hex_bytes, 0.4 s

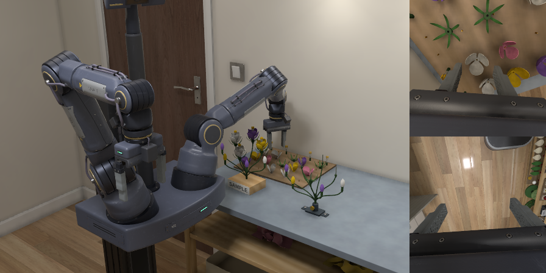R -170 557 1129, 0 100 0, 67 0 74, 110. L 282 894 2178, -1 100 -1, -95 -1 -31, 54. Base. Camera 973, -1 36 93, 100 4 0

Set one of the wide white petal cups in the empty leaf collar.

8008008008008008000007FB7F983C8098057FD826800800800
